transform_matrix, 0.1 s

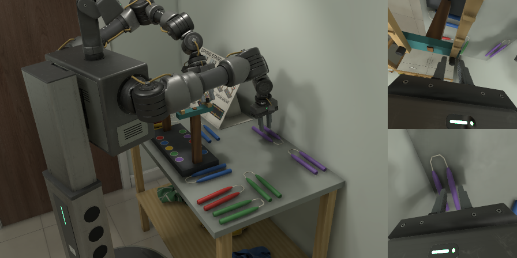R 676 -233 63, 12 -3 -99, -95 29 -12, 28. L 376 -189 291, -15 -51 -85, 96 -29 0, 28. Base. Camera -570 -1146 904, 59 65 -48, 72 -69 -4
right matrix: -0.291 -0.950 0.116 0.676 -0.957 0.289 -0.033 -0.233 -0.002 -0.121 -0.993 0.063; gripper: 0.028
left matrix: 0.247 0.957 -0.151 0.376 0.813 -0.289 -0.506 -0.189 -0.528 0.002 -0.849 0.291; gripper: 0.028
base: 0.000 0.000 0.000

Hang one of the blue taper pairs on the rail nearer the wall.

left matrix: 0.247 0.957 -0.152 0.376 0.813 -0.290 -0.505 -0.185 -0.527 0.001 -0.850 0.297
